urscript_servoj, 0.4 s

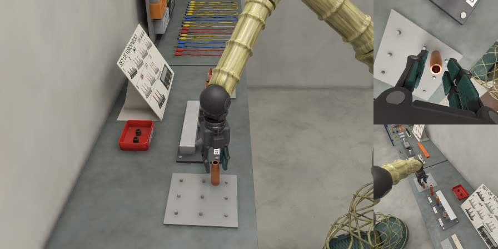R joints 134 13 38 102 -45 -53 136, 720 -21 98, 0 0 -100, -99 -11 0, 42. Torso joints 533. Base. Camera 825 869 879, -2 -82 -58, -100 6 -5
servoj([2.3450, 0.2326, 0.6587, 1.7869, -0.7877, -0.9273, 2.3696])
rq_move(160)
set_torso([0.533])
set_base([0.000, 0.000, 0.0000])

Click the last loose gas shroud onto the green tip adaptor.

servoj([2.3046, 0.2205, 0.6342, 1.8022, -0.8219, -0.8566, 2.3932])
set_base([0.000, 0.000, -0.0004])
